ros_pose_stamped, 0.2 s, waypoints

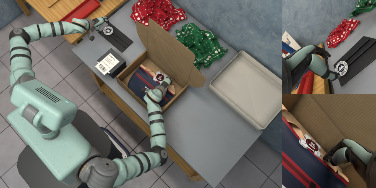R 621 -77 15, 36 4 -93, 93 11 36, 0, tips 10 42 101, 17 35 103, 3 42 105. L 593 412 85, 24 1 -97, -97 -3 -24, 57, tips 13 -4 105, 18 -74 105, 4 -74 105. Base. Camera 165 -379 1367, 22 25 -94, 71 -70 -3
right_pose: {position: {x: 0.6205, y: -0.0771, z: 0.0153}, orientation: {x: 0.655, y: 0.733, z: 0.137, w: 0.125}}
right_gripper: {position: 0.0000}
right_thumb: {thumb_x: 0.0104, thumb_y: 0.0418, thumb_z: 0.1006}
right_index: {index_x: 0.0168, index_y: 0.0355, index_z: 0.1030}
right_middle: {middle_x: 0.0025, middle_y: 0.0415, middle_z: 0.1051}
left_pose: {position: {x: 0.5933, y: 0.4116, z: 0.0848}, orientation: {x: -0.713, y: 0.691, z: -0.085, w: 0.086}}
left_gripper: {position: 0.0571}
left_thumb: {thumb_x: 0.0127, thumb_y: -0.0045, thumb_z: 0.1048}
left_index: {index_x: 0.0177, index_y: -0.0740, index_z: 0.1054}
left_middle: {middle_x: 0.0035, middle_y: -0.0743, middle_z: 0.1054}
base: {forward: 0.0000, left: 0.0000, turn_left: 0.000}

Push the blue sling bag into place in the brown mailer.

right_pose: {position: {x: 0.6073, y: -0.0758, z: 0.0172}, orientation: {x: 0.654, y: 0.739, z: 0.121, w: 0.109}}
right_thumb: {thumb_x: 0.0170, thumb_y: 0.0685, thumb_z: 0.0821}
right_index: {index_x: 0.0151, index_y: 0.0158, index_z: 0.0899}
right_middle: {middle_x: 0.0042, middle_y: 0.0297, middle_z: 0.0985}
left_pose: {position: {x: 0.5934, y: 0.4118, z: 0.0846}, orientation: {x: -0.713, y: 0.691, z: -0.084, w: 0.086}}
left_gripper: {position: 0.0573}
left_thumb: {thumb_x: 0.0127, thumb_y: -0.0042, thumb_z: 0.1048}
left_index: {index_x: 0.0176, index_y: -0.0742, index_z: 0.1054}
left_middle: {middle_x: 0.0027, middle_y: -0.0742, middle_z: 0.1053}
